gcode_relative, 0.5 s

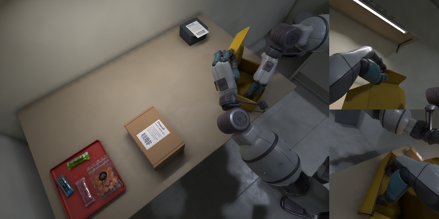R 692 -173 23, 11 0 -99, 12 99 1, 90, tips 20 2 153, 29 113 155, 6 113 155. L 844 -102 251, 4 -98 -18, -76 9 -64, 0, tips 22 -48 153, 30 -67 155, 6 -65 154. Base. Camera 846 435 776, 22 -40 -89, -91 -41 -4

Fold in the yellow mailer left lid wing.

T1 G91 G1 X0.0 Y0.0 Z0.0 A0.0 B0.0 C0.0 S75.0
T1 M100 (thumb) 0.0 2.6 -0.5
T1 M100 (index) -0.5 -1.7 -0.5
T2 G91 G1 X-11.5 Y1.3 Z-22.0 A-3.2 B-25.2 C0.5 S0.0
